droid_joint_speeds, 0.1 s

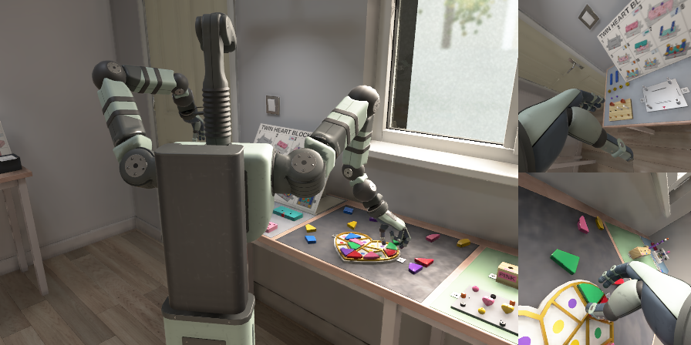R joints 132 29 -12 124 44 12 72, 315 -484 35, 2 0 -100, -15 -99 0, 39, tips 13 14 105, 20 65 106, 6 66 105, -8 34 53. L joints 155 31 39 108 50 -13 -20, 524 202 307, 0 0 -100, -100 0 0, 81, tips 13 10 103, 18 -89 104, 3 -89 105, -11 -90 102. Torso joints 690. Base. Camera -914 -262 661, 94 16 -31, 16 -99 -2

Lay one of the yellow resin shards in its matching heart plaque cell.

[0.02, 0.00, -0.01, 0.00, 0.00, -0.01, -0.02, 0.51, 0.000, 0.000, 0.000, 0.000, 0.000, 0.000, 0.000, 0.000, 0.000, 0.000, 0.000, 0.000, -0.01, -0.01, 0.00, -0.01, 0.00, 0.00, 0.00, 0.00, 0.000, 0.000, 0.000, 0.000, 0.000, 0.000, 0.000, 0.000, 0.000, 0.000, 0.000, 0.000, 0.000, 0.000, 0.000, 0.00]
